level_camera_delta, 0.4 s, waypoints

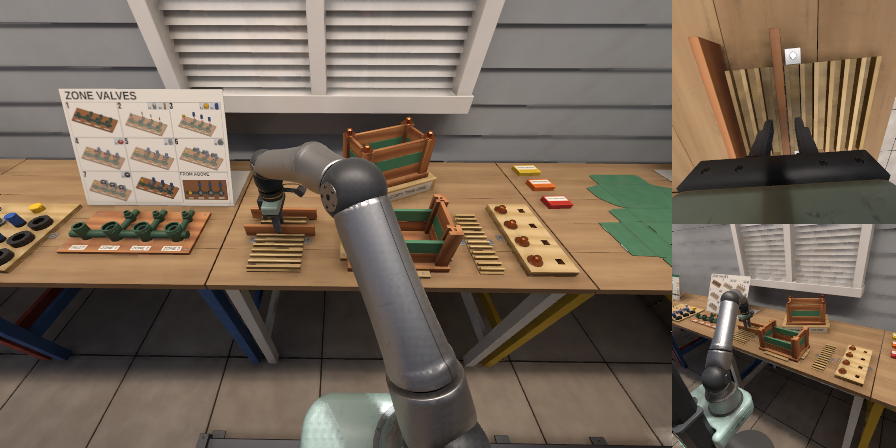R -184 573 570, 0 100 0, -1 0 -100, 30. Base. Camera 1446, 0 71 71, 100 0 0

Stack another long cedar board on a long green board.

R500510500500500500500 B500500500
